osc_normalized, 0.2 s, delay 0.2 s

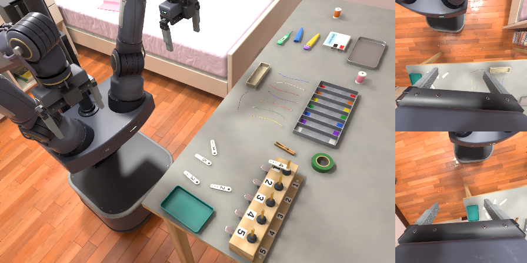R 405 -176 305, 0 0 -100, 0 100 0, 110. L 386 218 304, 0 0 -100, 0 100 0, 110. Base. Camera 978 -340 827, -46 44 -77, 76 65 -8

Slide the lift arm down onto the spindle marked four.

[0.013, 0.000, -0.005, -0.001, 0.004, 0.000, -1.00, 0.013, 0.000, -0.005, -0.001, 0.004, 0.000, -1.00, 0.311, -0.076, -0.128]
